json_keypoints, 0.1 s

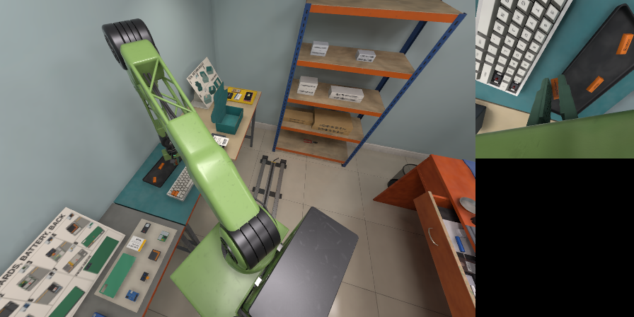R 731 -142 66, 5 5 -100, 38 92 6, 14. Base. Camera -12 136 992, 40 -48 -78, -77 -64 0
{"arm": {"points": [725.7, -148.0, 185.4, 725.0, -157.8, 64.7, 737.8, -126.5, 66.8]}, "base": [0.0, 0.0, 0.000]}

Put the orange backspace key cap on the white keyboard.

{"arm": {"points": [725.6, -145.6, 184.9, 725.5, -172.1, 67.0, 726.8, -143.3, 64.1]}, "base": [0.0, 0.1, 0.000]}
